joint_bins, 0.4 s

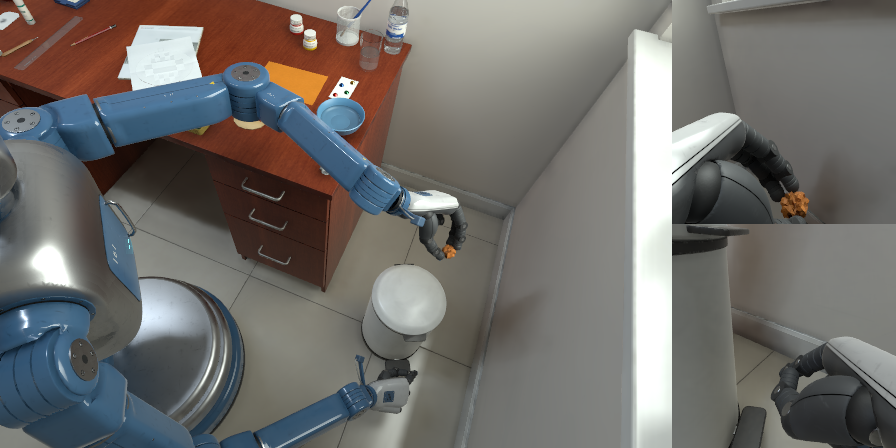R joints 9 22 -15 68 -164 25 -129, 758 -354 156, 28 39 -88, 85 -52 4, 0, tips 47 111 134, 40 150 176, 7 57 91, -14 54 83, -31 53 77. L joints 87 10 -86 83 41 -67 108, 875 -209 755, 22 -48 -85, -96 -28 -8, 27, tips 22 -41 177, 33 -89 178, 9 -90 178, -14 -58 86, -30 -57 78. Torso joints 48. Camera 405 -529 1596, 24 48 -84, 92 -38 5

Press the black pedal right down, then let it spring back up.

127 128 128 131 128 130 129 0 128 128 128 128 128 128 128 128 128 128 128 128 128 128 128 129 128 128 128 129 128 128 23 128 128 128 128 128 128 128 128 128 128 128 128 128 128 128 113
